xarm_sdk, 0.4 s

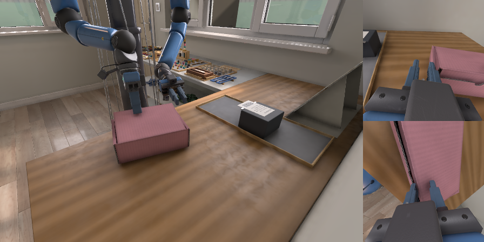R 424 -27 864, 39 2 -92, 92 3 39, 29. L 399 144 865, 97 8 -24, 6 -100 -6, 22. Base. Camera 995 -58 1158, -80 28 -53, 33 95 0
right.set_servo_cartesian([424.5, -26.6, 864.3, 157.2, -0.2, 91.9])
right.set_gripper_position(261)
left.set_servo_cartesian([398.6, 144.2, 865.1, -165.2, -75.8, -10.7])
left.set_gripper_position(197)
base.move(0.0, 0.0, 0.0)

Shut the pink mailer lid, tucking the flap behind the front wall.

right.set_servo_cartesian([417.9, -26.2, 843.4, 166.8, -0.1, 91.9])
right.set_gripper_position(432)
left.set_servo_cartesian([456.3, 186.2, 813.9, -156.4, -58.2, -23.9])
left.set_gripper_position(224)
base.move(-0.1, 0.1, 0.0)
